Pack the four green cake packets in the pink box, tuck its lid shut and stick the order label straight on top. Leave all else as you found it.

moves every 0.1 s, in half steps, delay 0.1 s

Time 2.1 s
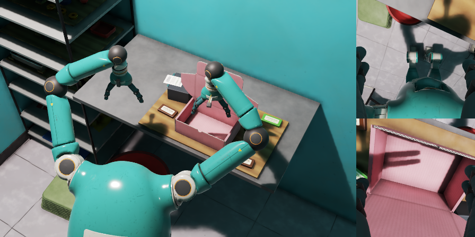C549 R534836555500600500402500520126t500425646i512574647m488574647e571813502 L441828570499600500598501481126t500575645i512426647m488426647e376805562

hold
R500498500 L500498500
R500492500e499490498 L499490498e499488496
R499480498e498478494 L499478498e498478494
R499468496e496466493 L499470498e500470492
R499462498e496462495 L499464498e501464491
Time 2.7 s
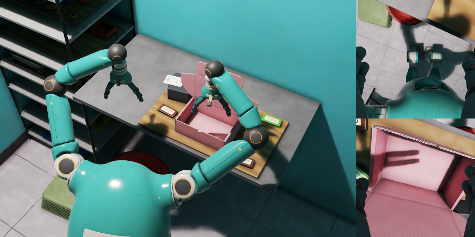C549 R534833555500600500402500520126t500425646i512574647m488574647e570809501 L441825569500600500598500481126t500575645i512426647m488426647e376801560

R500456500e495458497 L500456500e501458491
R500450500502500499500e493456498 L500448500502500499500e503454491
R500452500e495458497 L500452500e503456491
R500458500e495458497 L502458499e501458491
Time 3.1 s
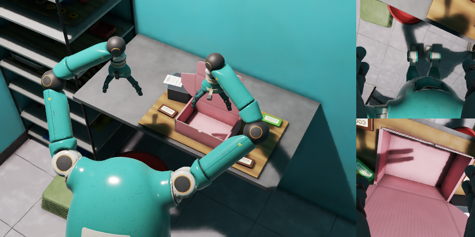C549 R534823554500600501402500520126t500425646i512574647m488574647e569799500 L441814569500600501598500481126t500575645i512426647m488426647e377791558

R500458500e495458497 L500458500e502458493
R500456500e495458497 L500456500e502458493
R500456500e495458497 L500458500e501458491
R500460500e495460497 L500462500e501460491
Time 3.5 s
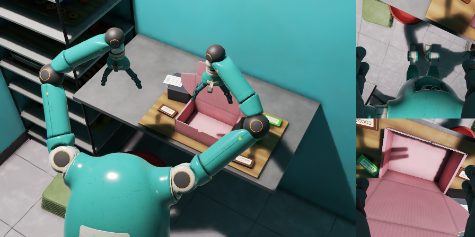C549 R534813554500600501402500520126t500425646i512574647m488574647e568790500 L441805569500600501598500481126t500575645i512426647m488426647e377782556

R500462500e497462497 L500462500e500462494
R500460500e497460497 L500458500e502460493
R500460500e497458497 L500458500e501458491
R500462500e497460497 L499462498e500460494
